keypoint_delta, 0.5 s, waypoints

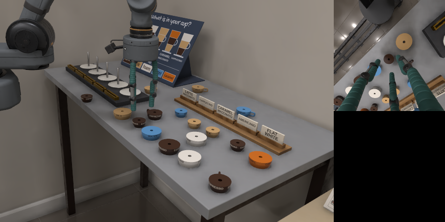R -64 365 910, 0 100 0, -58 0 81, 57. Base. Camera 444, 2 39 92, 100 -5 0

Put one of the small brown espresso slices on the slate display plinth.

R499546498502499502502499502 B500500500
